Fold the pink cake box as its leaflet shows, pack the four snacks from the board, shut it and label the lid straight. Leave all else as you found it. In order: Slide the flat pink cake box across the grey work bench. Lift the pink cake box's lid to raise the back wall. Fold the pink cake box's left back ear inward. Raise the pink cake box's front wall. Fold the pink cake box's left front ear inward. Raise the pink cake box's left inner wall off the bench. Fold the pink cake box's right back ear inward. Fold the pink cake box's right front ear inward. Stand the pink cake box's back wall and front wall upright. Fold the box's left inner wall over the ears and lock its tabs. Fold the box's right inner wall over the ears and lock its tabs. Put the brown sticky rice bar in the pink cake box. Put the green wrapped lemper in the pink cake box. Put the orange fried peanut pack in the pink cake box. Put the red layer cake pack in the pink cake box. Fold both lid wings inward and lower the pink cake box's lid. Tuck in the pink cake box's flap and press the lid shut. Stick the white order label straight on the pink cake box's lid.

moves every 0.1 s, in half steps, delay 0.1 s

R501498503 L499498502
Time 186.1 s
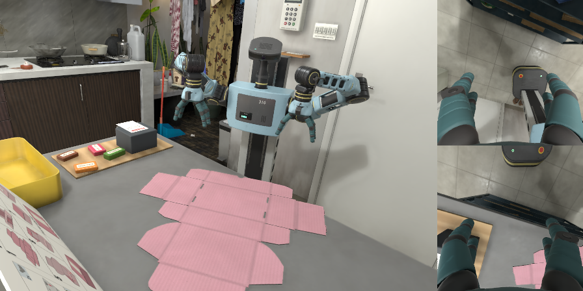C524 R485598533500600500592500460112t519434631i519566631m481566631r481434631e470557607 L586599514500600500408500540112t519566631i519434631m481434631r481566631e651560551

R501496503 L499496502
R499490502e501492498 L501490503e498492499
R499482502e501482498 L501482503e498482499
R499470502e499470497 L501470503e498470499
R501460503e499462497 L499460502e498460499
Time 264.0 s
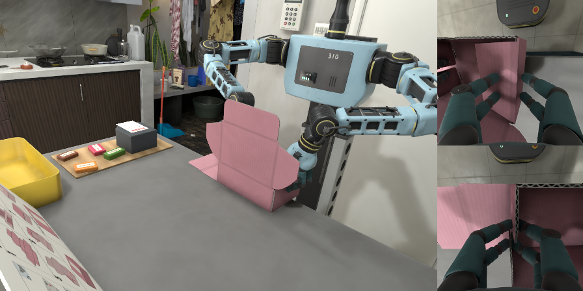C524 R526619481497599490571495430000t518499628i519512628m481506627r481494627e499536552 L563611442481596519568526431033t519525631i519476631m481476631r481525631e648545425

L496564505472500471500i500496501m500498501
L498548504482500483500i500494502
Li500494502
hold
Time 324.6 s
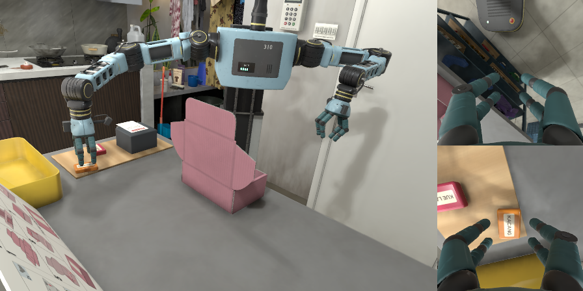C524 R403617470500600500551500414062t518461631i519539631m481540631r481461631e424543542 L613594505480598490598521504034t518525631i519475631m481475631r481524631e673531568

R501532503i500501500
R501512503
hold
hold
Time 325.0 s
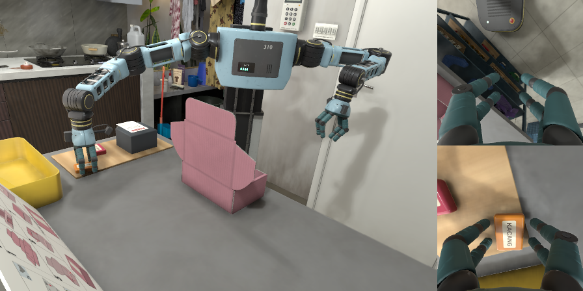C524 R403623470500600500551500414063t518461631i519540631m481540631r481460631e425547541 L613594505480597490598520504034t518525631i519475631m481475631r481524631e673531568

hold
Rt500505500i500495500m500495500r500505500
hold
Rt500505500m500495500r500505500
Rt500505500i500495500m500495500r500505500
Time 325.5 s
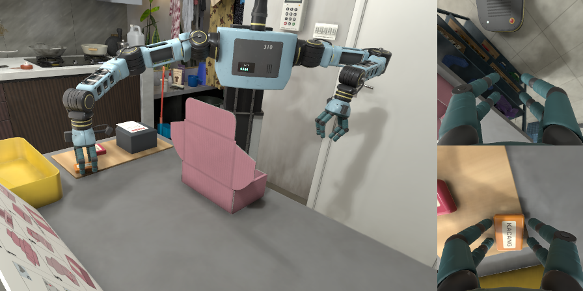C524 R403623470500600500551500414056t518465631i519536631m481536631r481464631e425547541 L613594505480598490598520504034t518525631i519475631m481475631r481524631e673531568

Rt500505500i500495500m500495500r500505500
Rt500505500i500495500m500495500r500505500
Rt500505500i500495500m500495500r500505500
Rt500499500i500499500m500495500r500505500
Rt500502500i500496499m500496499r500504499
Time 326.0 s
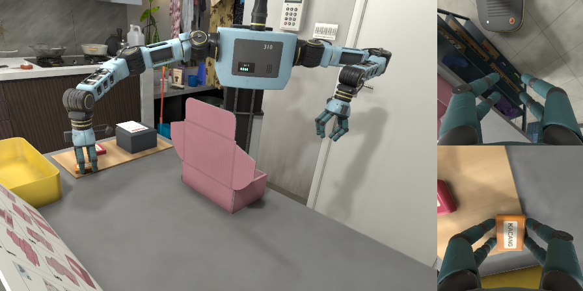C524 R403623470500600500551500414046t518470631i519532632m481531631r481469631e425547541 L613594505480598490598520504034t518525631i519475631m481475631r481524631e673531568

Rt500505499i500490498m500491498r500508498
Rt500510498i500485497m500487497r500513497
Rm500487497r500514497
hold
Rm500487497
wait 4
R501494503
R501472503
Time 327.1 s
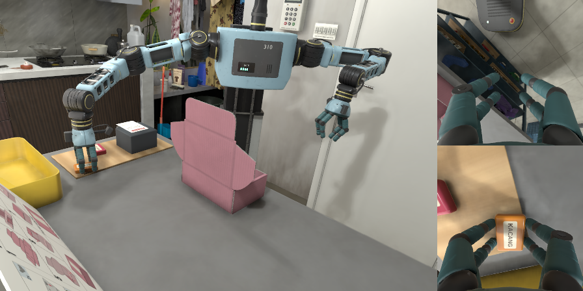C524 R403623470500600500551500414044t518471631i519531631m481530631r481470631e425547541 L613594505480598490598520504034t518525631i519475631m481475631r481524631e673531568

R501442503
R499408502
R499384502
R516380508500504500500
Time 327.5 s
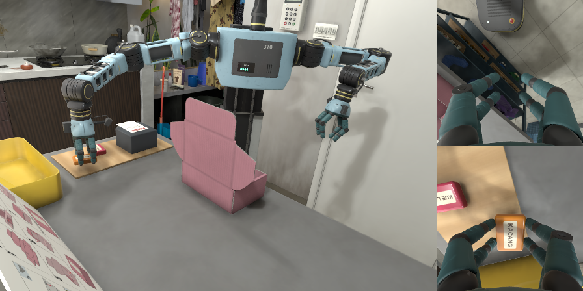C524 R403612470500600500551500414044t518470631i519531631m481530631r481470631e424543542 L613594505480598490598520504034t518525631i519475631m481475631r481524631e673531568

R543394518500512500500
R584432533500522500500
R618470549500532500500
R642496560501538498500
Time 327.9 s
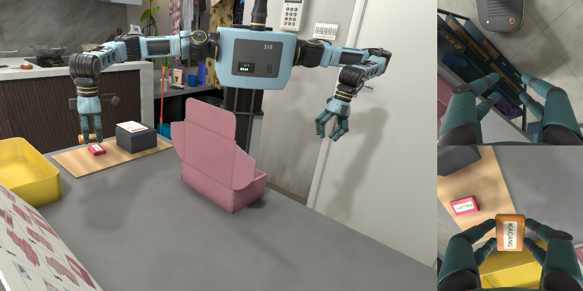C524 R411596473499600499543500410044t518471631i519531631m481530631r481470631e421536548 L613594505480598490598520504034t518525631i519475631m481475631r481524631e673531568

R649502563502540496500
R647502562502540496500
R647502560502540496500
R647502560502540496500
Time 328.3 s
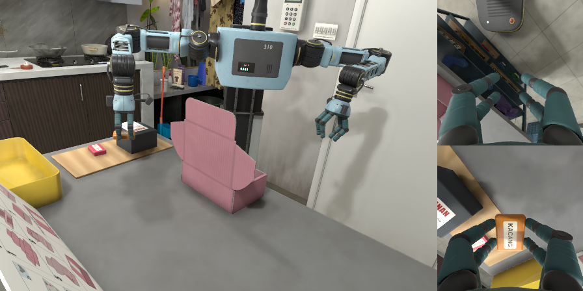C524 R436596483498600499521500402044t518471631i519531631m481530631r481470631e419529556 L613594505480598490598520504034t518525631i519475631m481475631r481524631e673531568

R646502561502540496500
R646500561501542498500
R648500556501542498500
R650500528499544497500e520570428
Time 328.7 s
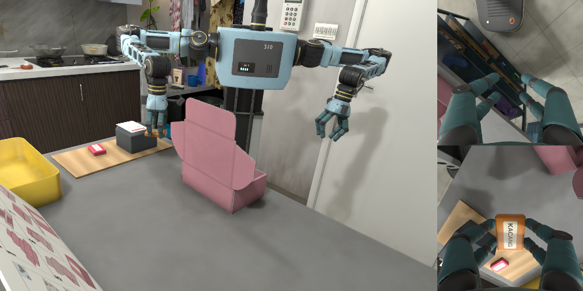C524 R461596493498600500497500400044t518471631i519531631m481530631r481470631e419529556 L613594505480598490598520504034t518525631i519475631m481475631r481524631e673531568

R649502493499544497500e538594396
R637500447499542497500
R622500414501540498500
R611500395501538498500
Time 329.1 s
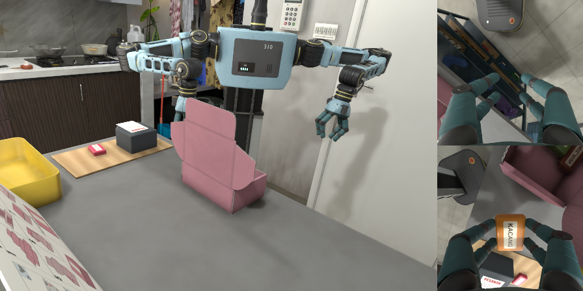C524 R485597490499600500472500404044t518471631i519531631m481530631r481470631e424543541 L613594505480598490598520504034t518525631i519475631m481475631r481524631e673531568

R607500389499536497500
R604500390498536499500
R604498390496536498500
R604498390497536501500
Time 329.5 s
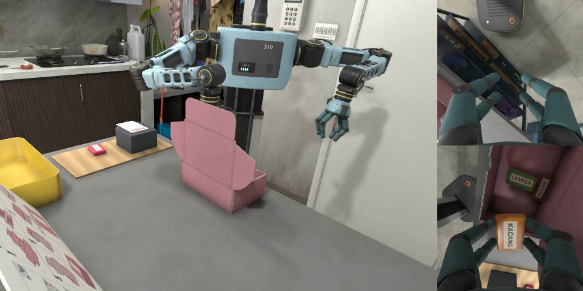C524 R504597471499600501451501413044t518471631i519531631m481530631r481470631e442555520 L613594505480598490598520504034t518525631i519475631m481475631r481524631e673531568

R605498388496536500500
R602500391496534500500
R591506399496530498500
R563524430496522498500
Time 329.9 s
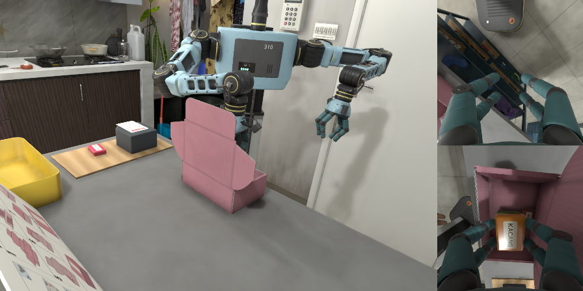C524 R522597452499600501434500425044t518471631i519531631m481530631r481470631e466555505 L613594505480598490598520504034t518525631i519475631m481475631r481524631e673531568

R532542464
R508538488
R496522498496502498500
hold
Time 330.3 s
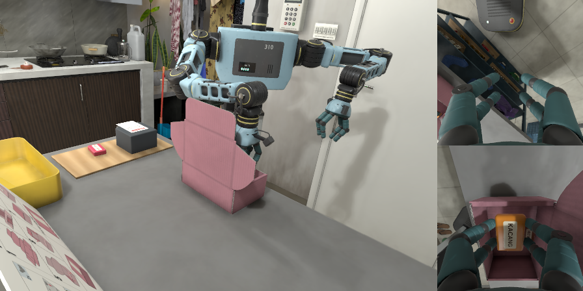C524 R529602445499600501429500430044t518471631i519531631m481530631r481470631e478554502 L613594505480597490598521504034t518525631i519475631m481475631r481524631e673531568

hold
hold
hold
R496500503
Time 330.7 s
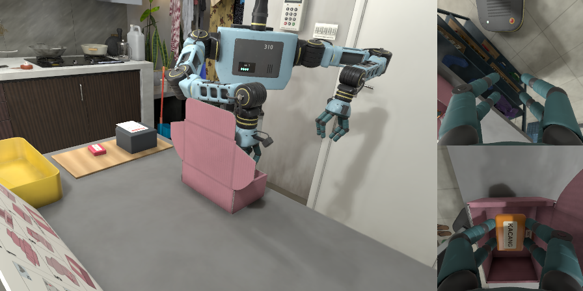C524 R528603445500600500428500430044t518471631i519531631m481530631r481470631e478554502 L613594505480597490598521504034t518525631i519475631m481475631r481524631e673531568

R495514502
R494538499500498500500e504506502
R496564498e509514504
R499582497500498500500
R498582499
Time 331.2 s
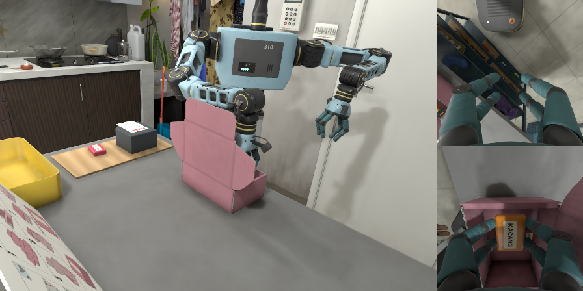C524 R528608444499600500429500430044t518471631i519531631m481530631r481470631e478555503 L613594505480597490598521504034t518525631i519475631m481475631r481524631e673531568

R497568501
R496548505
R494530508
R490520511
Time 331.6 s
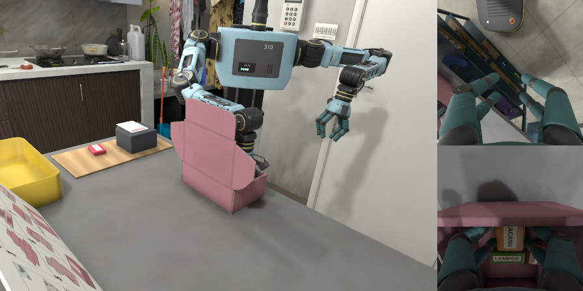C524 R528621444499600500429500430044t518471631i519531631m481530631r481470631e481559504 L613594505480597490598521504034t518525631i519475631m481475631r481524631e673531568

R491514509
R492510507
hold
hold
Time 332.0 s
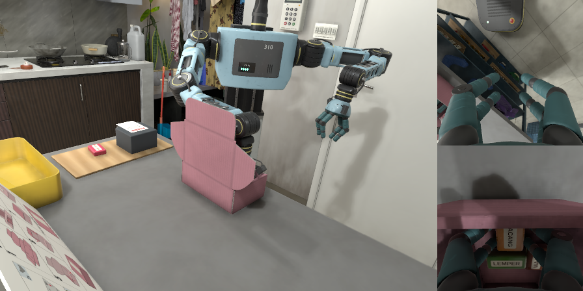C524 R527624445499600500429500430044t518471631i519531631m481530631r481470631e479561505 L613594505480597490598521504034t518525631i519475631m481475631r481524631e673531568

hold
Rt500506499i500490498m500490498r500510498
Rt500502500i500497500m500497500r500503500
Rt500499500i500501500m500501500r500499500
Rt500497500i500503500m500503500r500497500
Rt500495500i500505500m500505500r500495500
Rt500492500i500507500m500507500r500493500
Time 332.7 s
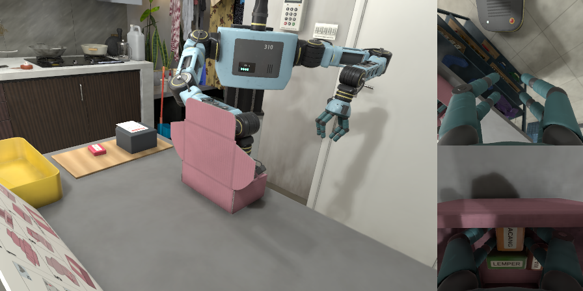C524 R527624445499600500429500430049t518468631i519533631m481532631r481468631e479561505 L613594505480597490598521504034t518525631i519475631m481475631r481524631e673531568

Rt500494500i500505500m500505500
Rt500497500r500497500
R499494502
R499472502
